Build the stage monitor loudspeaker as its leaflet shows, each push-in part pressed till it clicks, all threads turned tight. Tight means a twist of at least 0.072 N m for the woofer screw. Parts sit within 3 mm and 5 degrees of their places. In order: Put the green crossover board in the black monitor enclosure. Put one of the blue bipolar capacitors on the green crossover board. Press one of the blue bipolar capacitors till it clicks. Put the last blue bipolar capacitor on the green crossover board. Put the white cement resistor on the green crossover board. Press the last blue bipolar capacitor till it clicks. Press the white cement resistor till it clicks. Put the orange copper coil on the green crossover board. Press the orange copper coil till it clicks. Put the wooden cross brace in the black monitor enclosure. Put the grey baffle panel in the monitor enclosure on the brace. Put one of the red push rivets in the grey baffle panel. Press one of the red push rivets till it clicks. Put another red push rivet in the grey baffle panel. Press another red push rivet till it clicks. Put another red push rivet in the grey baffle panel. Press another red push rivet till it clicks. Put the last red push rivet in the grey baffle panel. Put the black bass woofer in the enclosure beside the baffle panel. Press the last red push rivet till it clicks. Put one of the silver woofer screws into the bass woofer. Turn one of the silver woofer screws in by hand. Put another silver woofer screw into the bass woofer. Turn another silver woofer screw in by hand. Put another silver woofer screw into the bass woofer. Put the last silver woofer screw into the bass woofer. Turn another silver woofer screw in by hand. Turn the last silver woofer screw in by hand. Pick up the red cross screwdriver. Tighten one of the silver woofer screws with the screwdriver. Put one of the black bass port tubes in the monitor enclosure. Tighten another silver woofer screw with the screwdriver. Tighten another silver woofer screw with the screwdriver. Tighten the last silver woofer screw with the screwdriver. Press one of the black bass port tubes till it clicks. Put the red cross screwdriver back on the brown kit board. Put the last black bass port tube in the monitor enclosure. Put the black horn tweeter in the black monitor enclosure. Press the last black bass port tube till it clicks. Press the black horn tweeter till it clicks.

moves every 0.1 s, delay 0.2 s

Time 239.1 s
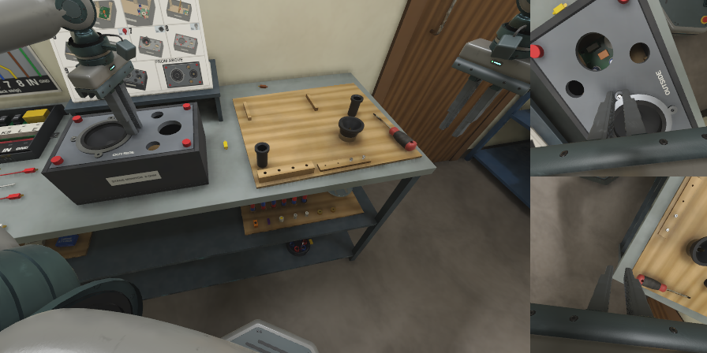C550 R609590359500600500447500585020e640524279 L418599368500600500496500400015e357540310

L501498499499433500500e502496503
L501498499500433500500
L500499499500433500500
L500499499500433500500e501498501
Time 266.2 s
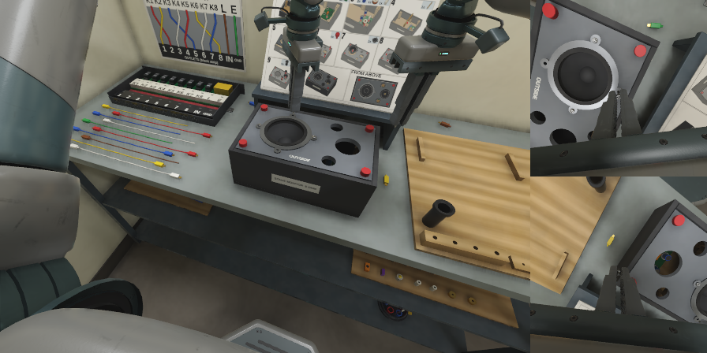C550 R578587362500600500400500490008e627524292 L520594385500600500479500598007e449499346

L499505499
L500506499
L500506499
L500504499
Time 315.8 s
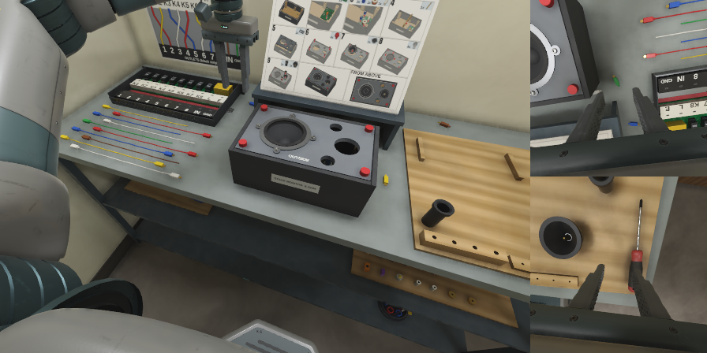C550 R703611292498600500595501468050e666540215 L480590405500600500406500534050e412531353

R505517499
hold
hold
hold
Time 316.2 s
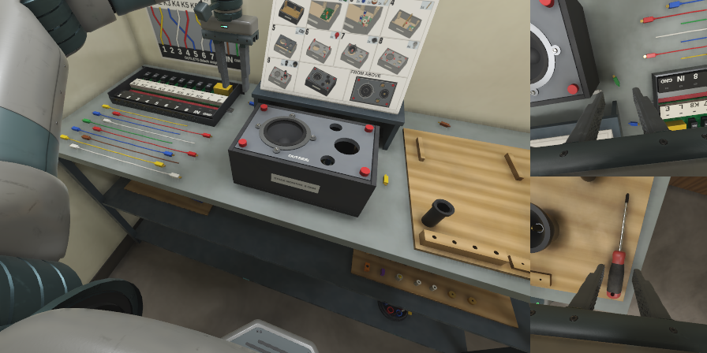C550 R710619290500600499597500476050e666541218 L480590405500600500406500534050e412531353

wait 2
R498498500
R497498501
hold
R497498500
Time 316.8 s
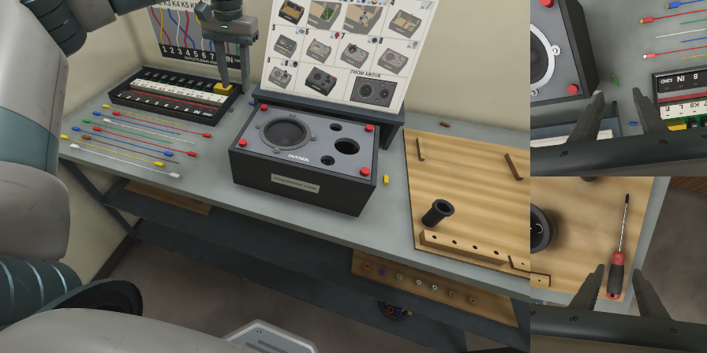C550 R710619291500600500597500476050e666541218 L480590405500600500406500534050e412531353

hold
hold
hold
R499504499
R499510499
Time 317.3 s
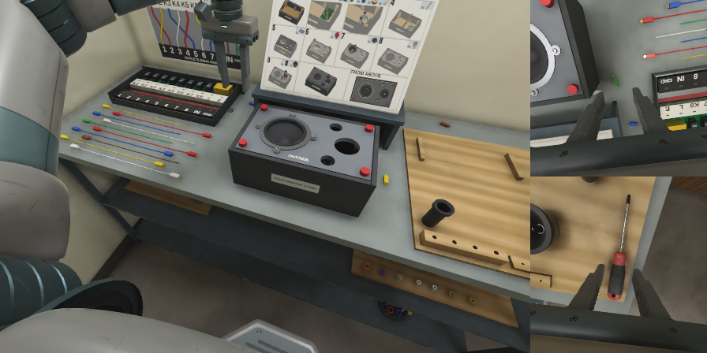C550 R710619291500600500597500476050e666541218 L480590405500600500406500534050e413531353

R499518498
R499522499
R499522499
R498518499
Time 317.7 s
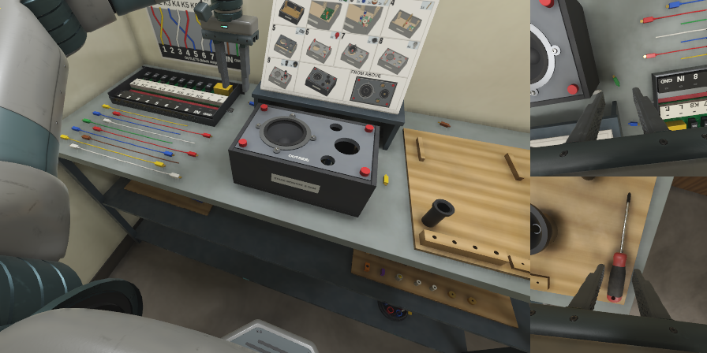C550 R710622291500600500597500476050e666542218 L480590405500600500406500534050e413531353

R498510499
hold
R499499500
hold
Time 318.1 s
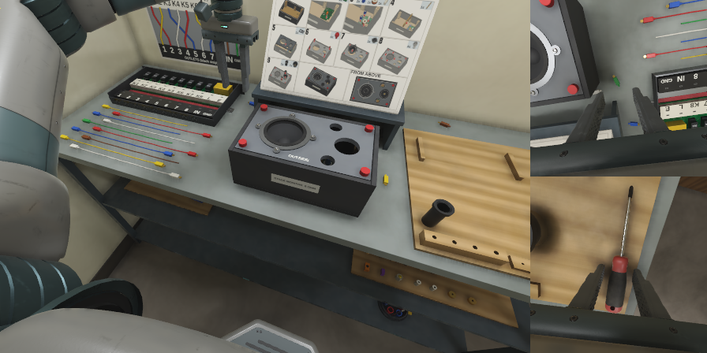C550 R710629290500600500597500476050e666545218 L480590405500600500406500534050e412531353

hold
R499498500500500500460
R499498499500500500460
R499498499500500500460
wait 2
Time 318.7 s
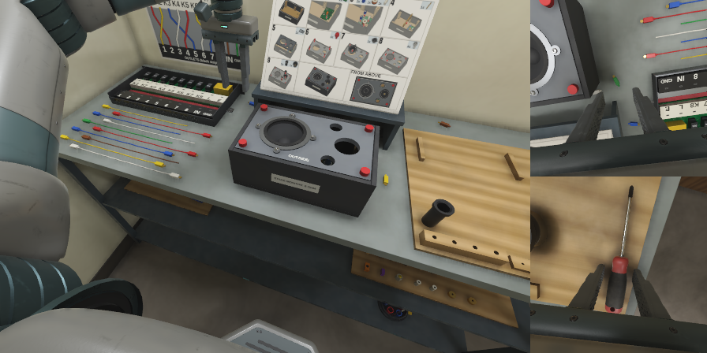C550 R710629291500600500597500476050e666545219 L480590405500600500406500534050e412531353

R499499500500500500490
R499498500500500500490
R499499500500500500490
hold
hold
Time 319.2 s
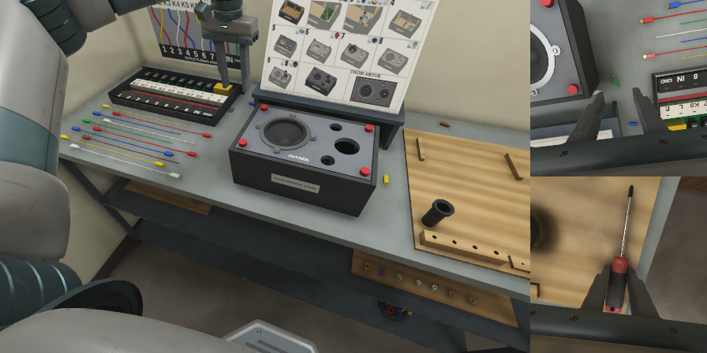C550 R710629291500600500597500476031e667545219 L480590405500600500406500534050e413531353

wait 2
R499489499 L505495492499500497500
R497477500 L514489483498500494500
R491460502501503501500 L525479469496500490500e495495497
R481449504501507503500 L534472459495500487500e494493496
R466451509502511505500 L539467452494500485500e494492496
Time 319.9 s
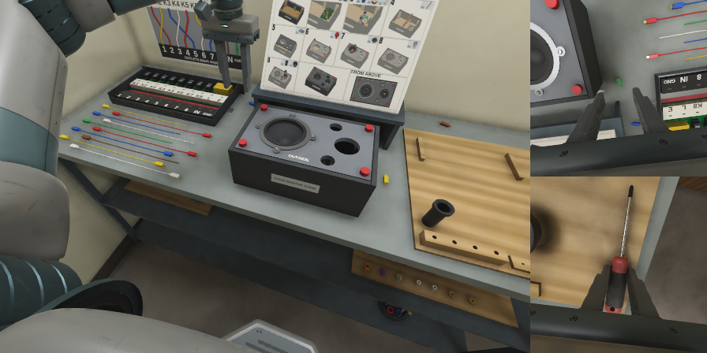C550 R710627291500600500597500476031e666544218 L482589403503600499406503534050e412531353

R452460514502515507500 L542467450494500484500e496494497
R441472518501517508500 L543466450494500484500
R437478519501518509500 L543466450494500484500
R435481520501518510500e499493502 L543465450493500483500
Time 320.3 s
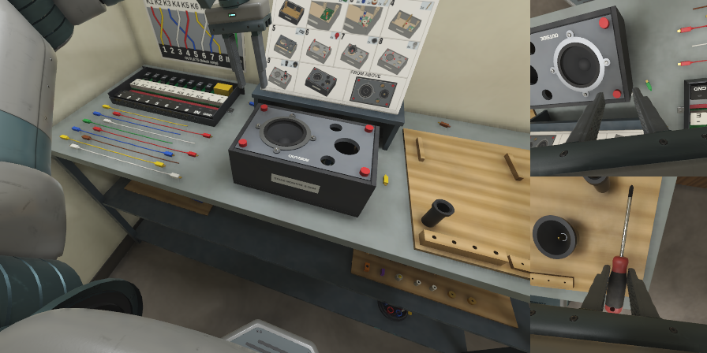C550 R700611294495600502594505465031e666540215 L495579388519598493408520533050e409528351

R435482520501518510500e499491505 L542465450493500483500
R434482520500518510500e499492507 L542465450493500483500
R434482520500518510500e499493509 L542465450494500483500
R434482520499517510500e498491509 L542465450494500483500
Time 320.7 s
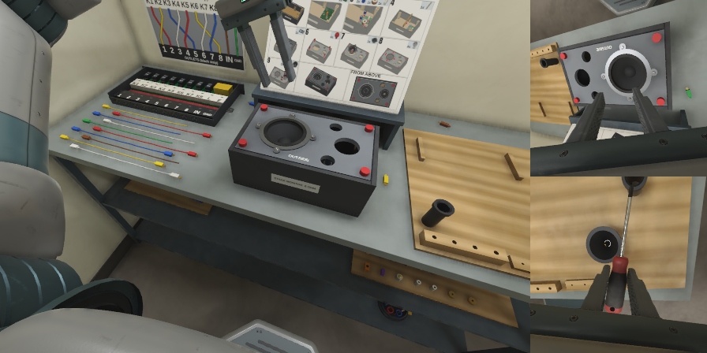C550 R678604301486599505582515445031e666538214 L511567371538592487414540531050e408527351

R435483520499517510500 L541466452494500484500
R435482520499517511500 L534471460494500486500e508498502
R434482520498518511500 L525477470495501489500
R434482520498518511500 L514486483
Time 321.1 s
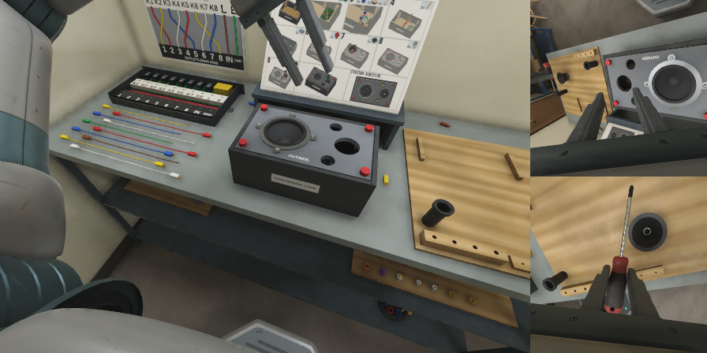C550 R656598308476597508567522429031e665535217 L526555354555582481423558527050e410526351

R434482520497517511500 L505493491
R435482520497517511500e496487520
R435482520497516511500e494483523
R435481520496516511500
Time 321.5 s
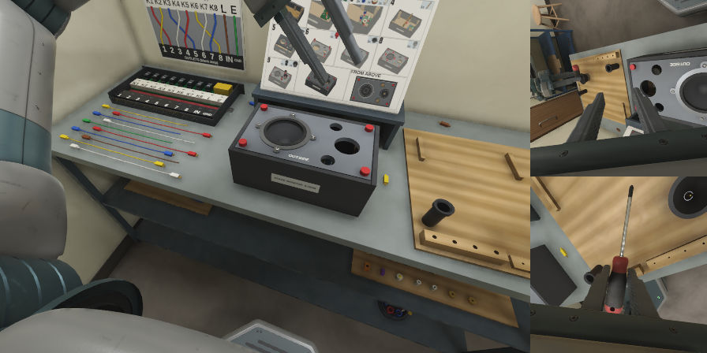C550 R636593314468594511549527417031e664532222 L533549346562576478429565525050e411525351

R435481520496516511500
R435481521495516512500
R435482520495516512500
R435482520495516512500
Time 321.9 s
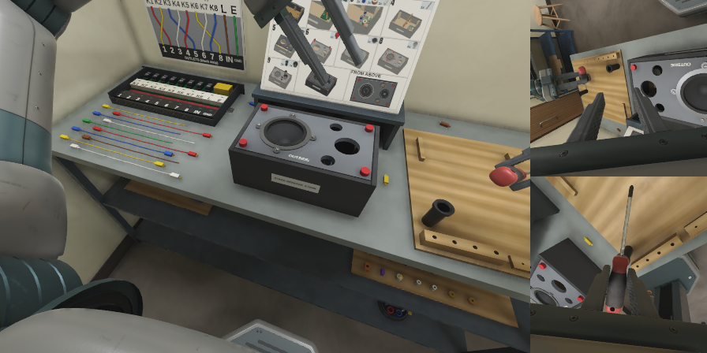C550 R611586321458589515526527407031e662526229 L533549346562575477429566525050e411525351

R435481520495516512500e487482531
R435481520494515512500
R435481520493515512500
R435482520493515512500
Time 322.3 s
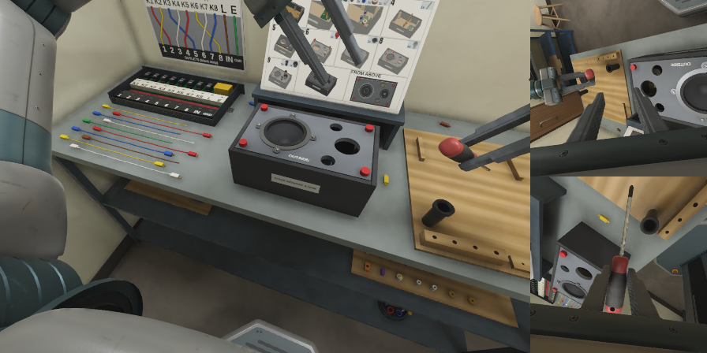C550 R588580328449584518503523403031e659521239 L533549346562575477429566525050e411525351

R436481520493515512500
R437481520493514513500
R439481519493513513500
R449485516494511511500
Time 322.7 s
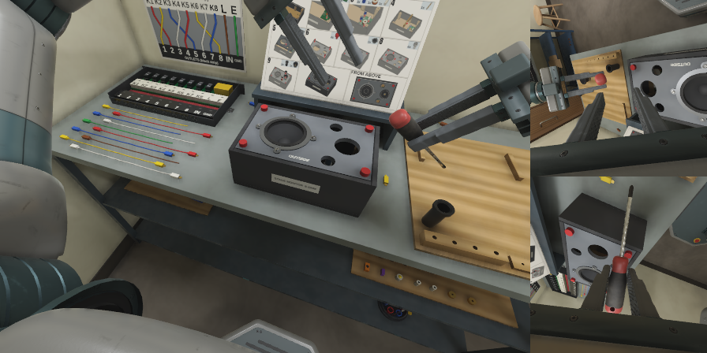C550 R566574335441578521483513402031e653514250 L533549346562575477429566525050e411525351

R462488512495509508500
R479493506497505505500
R491496502
hold
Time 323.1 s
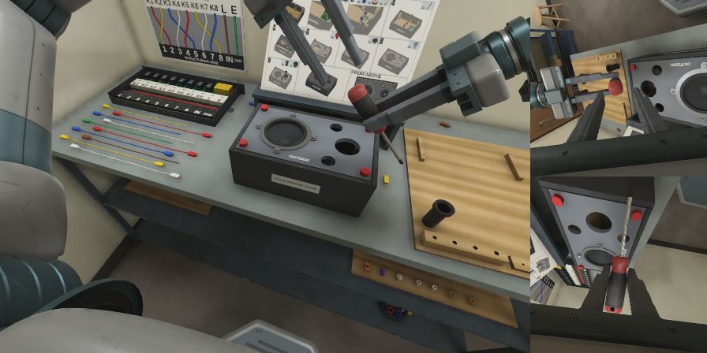C550 R547569341435572523468502405031e646509260 L533549346562575477429566525050e412525351

hold
hold
hold
hold
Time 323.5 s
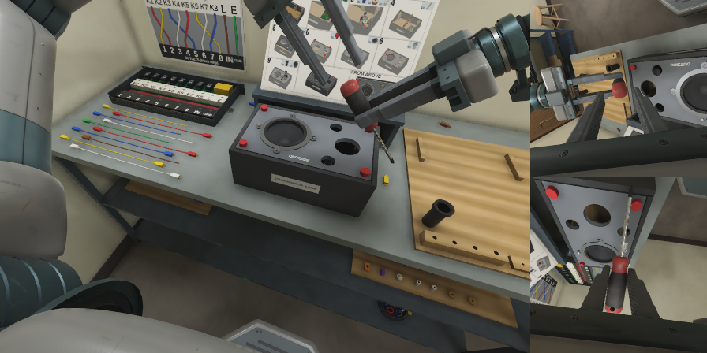C550 R545568342433571523467500406031e645509262 L533549346562575477429566525050e411525351

L499500499
R500500498
hold
R500499498 L499499499
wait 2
R500499499 L505506497
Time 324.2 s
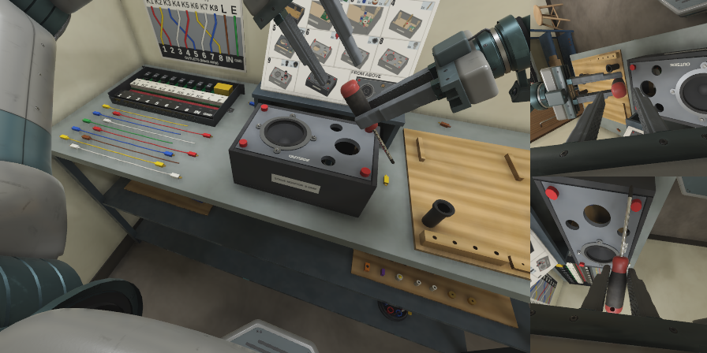C550 R545568342433571523467500406031e645509261 L533549346562575477429566525050e411525351

L511514495500499499500
L518523492
L521525491
L520524491
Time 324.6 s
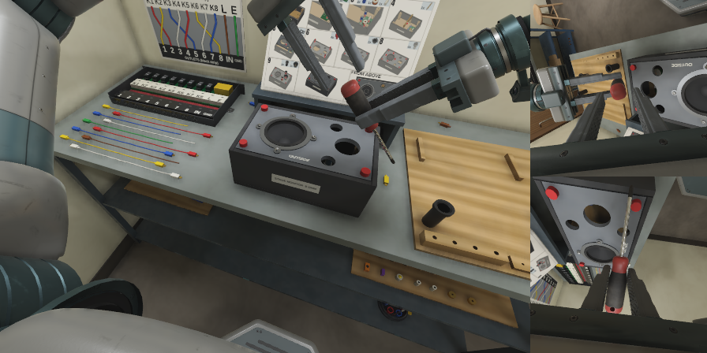C550 R545568342433571523467500406031e645509262 L535553345562575478429566525050e412526351

L517520492e513505505
Re498498501 L510513494
hold
L501500499
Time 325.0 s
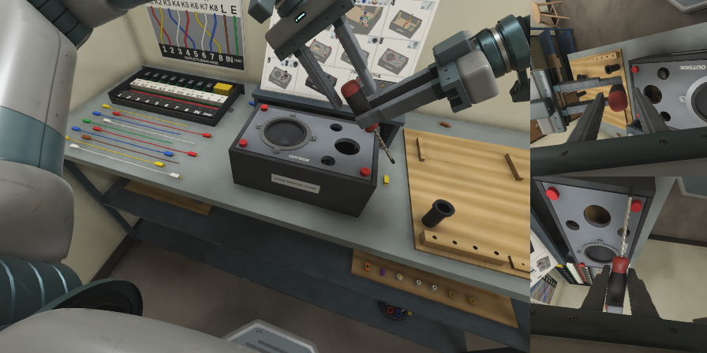C550 R545568342433571523467500406031e645509261 L542561343563575478429566525050e417529354

hold
hold
hold
hold
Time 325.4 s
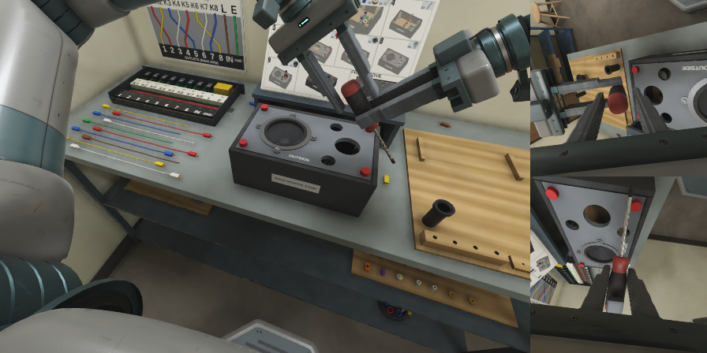C550 R545568342433571523467500406031e645508261 L543562343563575478430567525050e418529354

L499499498500500500460
L499499498500500500460
L499499499500500500460
L499500499500500500490
L499499499500500500490
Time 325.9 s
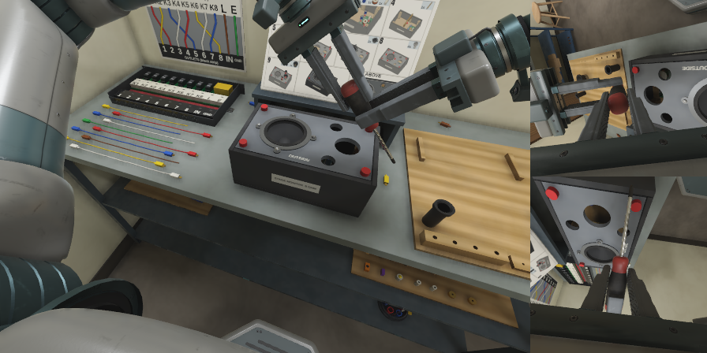C550 R545568342433571523467500406031e644508261 L543561342563575478430567525028e417529354

L499499499501500500490
hold
hold
hold
hold
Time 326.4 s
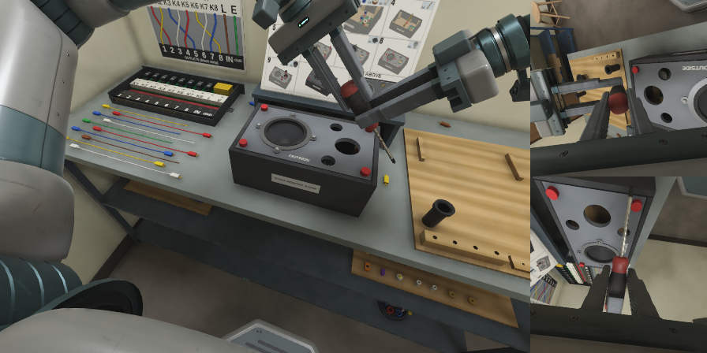C550 R545568342433571523467500406031e644508261 L543561342563575478430567525028e417529354

hold
R500499499500500500519
hold
L500499499
hold
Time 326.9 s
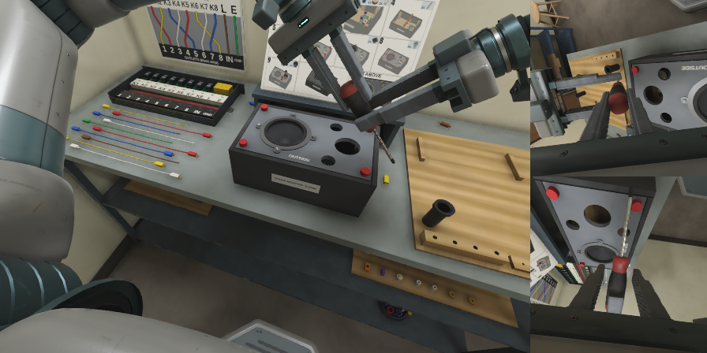C550 R545568342433571524467500406050e644508261 L543562343563575478430566525028e417529354

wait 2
R505493496
R512486494
R524474490501499497500
R535469486501497493500
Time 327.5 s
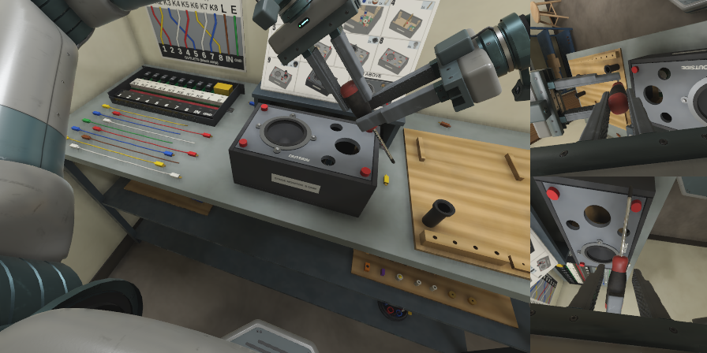C550 R546567341433571523467500406050e645508261 L543562343563575478430566525028e418529354

R545477482501494487500
R550494479500492483500 L499498499500500501500
R549518480500491481500 L497498501502500508500
R545537482500490480504 L495497504505500515500
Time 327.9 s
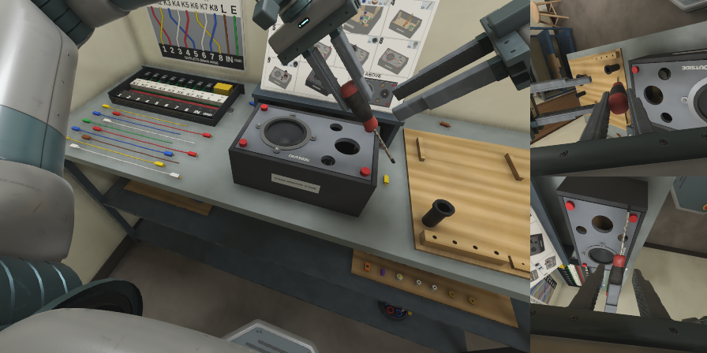C550 R557559338438575522470503405050e647505253 L543562343563575478430566525028e417529354

R543549483499489480500 L492493508508500520500
R542551483498489480500 L490489511508500522500
R541550483498489480500 L487483515508500522500e536460492
R539550483498489480500 L486479518508500522500e537460490
